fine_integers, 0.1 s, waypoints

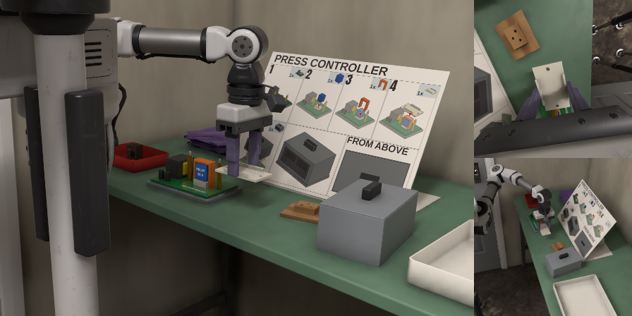R 599 -47 83, 1 -1 -100, -100 5 -1, 51. Base. Camera -272 -638 394, 79 55 -27, 58 -81 4
59916,-4673,8333,-21627,22760,-183,5111,0,0,0

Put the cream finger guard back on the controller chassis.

61006,676,12449,-21621,22741,-84,4113,-5,-25,0
